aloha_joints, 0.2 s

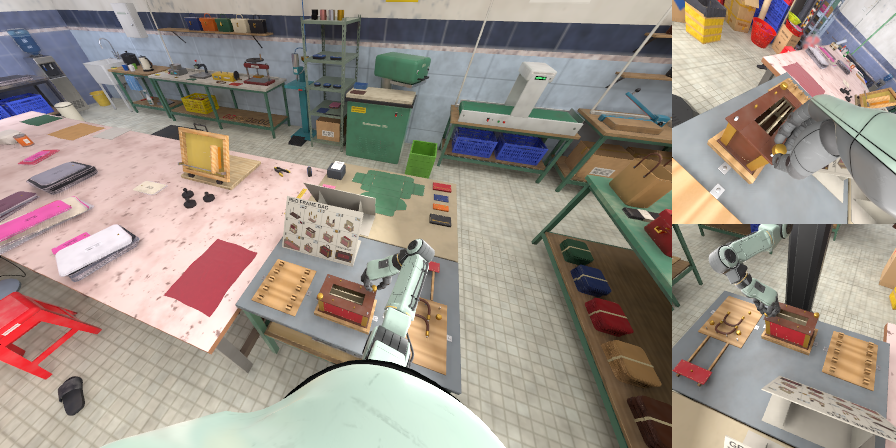R joints 5 27 71 37 -108 -102, 586 64 177, 0 0 -100, -27 96 0, 15, tips 19 39 148, 31 73 149, 8 73 149, -13 51 68. Torso joints 837. Base. Head 23 46. Camera 104 32 1011, 64 27 -72, 39 -92 0
[0.090, 0.466, 1.240, 0.638, -1.893, -1.781, 0.13, 0.019, 0.039, 0.148, 0.031, 0.073, 0.149, 0.008, 0.073, 0.149, -0.013, 0.051, 0.068, 0.837, 0.000, 0.000, 0.000, 0.401, 0.798]

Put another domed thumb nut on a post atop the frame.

[0.092, 0.466, 1.212, 0.632, -1.871, -1.800, 0.00, 0.021, 0.053, 0.144, 0.030, 0.067, 0.148, 0.008, 0.068, 0.147, -0.013, 0.051, 0.068, 0.837, 0.000, 0.000, 0.000, 0.400, 0.798]
